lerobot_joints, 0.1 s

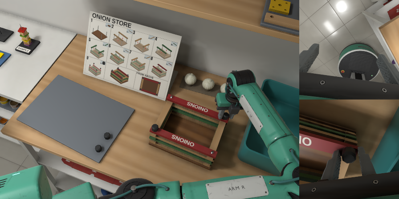R joints 65 114 -72 102 -81 83 11, 302 -710 128, 0 0 -100, -37 -93 0, 33. L joints 100 42 -90 88 98 -98 46, 645 251 211, 0 0 -100, 0 -100 0, 110. Torso joints 613. Base. Camera -114 -180 1060, 52 -25 -81, -40 -91 2
{"right_j1.pos": 65.1, "right_j2.pos": 113.9, "right_j3.pos": -72.0, "right_j4.pos": 102.4, "right_j5.pos": -81.4, "right_j6.pos": 83.2, "right_j7.pos": 11.0, "right_grip.pos": 30, "left_j1.pos": 100.5, "left_j2.pos": 42.1, "left_j3.pos": -89.7, "left_j4.pos": 87.9, "left_j5.pos": 97.5, "left_j6.pos": -97.6, "left_j7.pos": 46.3, "left_grip.pos": 100, "t1.pos": 612.8, "forward.pos": 0.0, "left.pos": 0.0, "turn_left.pos": 0.0}

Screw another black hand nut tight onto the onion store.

{"right_j1.pos": 65.8, "right_j2.pos": 113.7, "right_j3.pos": -72.4, "right_j4.pos": 102.5, "right_j5.pos": -81.8, "right_j6.pos": 83.5, "right_j7.pos": -17.2, "right_grip.pos": 30, "left_j1.pos": 100.5, "left_j2.pos": 42.1, "left_j3.pos": -89.7, "left_j4.pos": 87.9, "left_j5.pos": 97.5, "left_j6.pos": -97.5, "left_j7.pos": 46.3, "left_grip.pos": 100, "t1.pos": 613.7, "forward.pos": 0.0, "left.pos": 0.0, "turn_left.pos": 0.0}
